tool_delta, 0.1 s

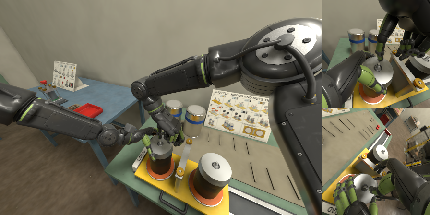R 28 348 284, -10 99 -6, 93 7 -37, 51, tips 15 14 124, 24 80 126, 6 80 126, -10 40 66, -21 39 60. L -6 411 296, 66 72 -24, -39 5 -92, 96, tips 14 13 122, 22 -109 123, 5 -109 124, -14 -124 114, -33 -114 96. Base. Head 0 34. Camera 623, 0 57 82, 100 0 0

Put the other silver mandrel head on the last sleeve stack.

R499500482500500500500t500500500i500500500m500500500r500500500l499500499 L499502502499500499500t501503498i500497497m500496497r500496496l500496496 B500500500 E501500
